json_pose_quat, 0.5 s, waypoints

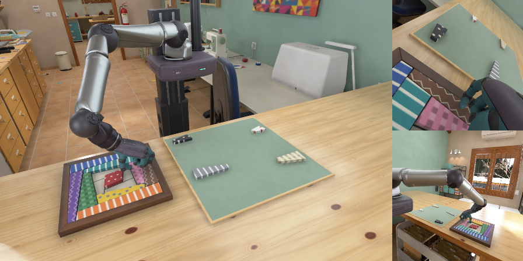R 492 -307 29, -1 1 -100, 4 100 0, 24, tips 17 19 107, 17 72 108, 6 45 63, -10 42 56, -22 41 51. Base. Camera 1135 -361 536, -79 33 -51, 40 92 -3
{"arm": {"position": [0.492, -0.307, 0.029], "rotation": [0.004, -0.019, -1.000, -0.002], "gripper": 0.024, "thumb": [0.017, 0.019, 0.107], "index": [0.017, 0.072, 0.108], "middle": [0.006, 0.045, 0.063], "ring": [-0.010, 0.042, 0.056], "little": [-0.022, 0.041, 0.051]}, "base": [0.000, 0.000, 0.000]}

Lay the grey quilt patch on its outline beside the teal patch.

{"arm": {"position": [0.528, -0.231, 0.058], "rotation": [0.001, -0.309, -0.951, -0.003], "index": [0.016, 0.073, 0.107], "middle": [0.006, 0.044, 0.073], "ring": [-0.010, 0.040, 0.063], "little": [-0.021, 0.040, 0.057]}}
